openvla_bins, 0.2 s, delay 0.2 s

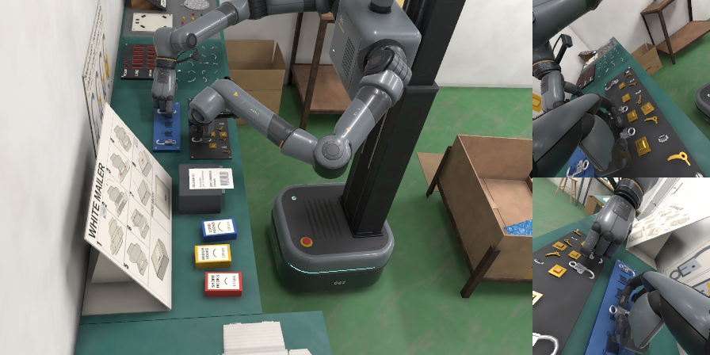R -307 -207 1631, -10 71 70, -8 70 -71, 5, tips 18 31 107, 25 59 109, 6 44 64, -14 42 57. L -190 -120 1570, -10 73 68, 28 68 -68, 9, tips 17 -29 107, 25 -64 109, 6 -43 75, -13 -40 66. Camera 1040, 11 -71 -69

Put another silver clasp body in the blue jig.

128 128 128 128 127 127 0 128 128 128 128 128 128 128 128 128 128 128 128 128 128 128 128 128 128 24 128 128 128 128 128 128 128 128 128 128 128 128
